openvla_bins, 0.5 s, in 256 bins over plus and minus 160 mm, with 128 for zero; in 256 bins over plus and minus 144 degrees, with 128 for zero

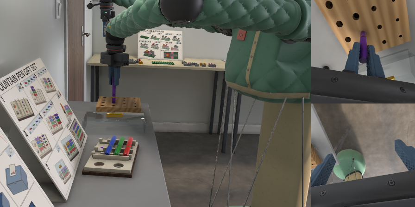R -254 -356 1787, -5 97 25, -8 -25 96, 110. L -169 -87 1435, -5 97 25, 85 17 -49, 14. Camera 422, 5 -97 -25

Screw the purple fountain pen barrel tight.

128 128 128 128 128 128 255 128 128 128 126 177 141 0
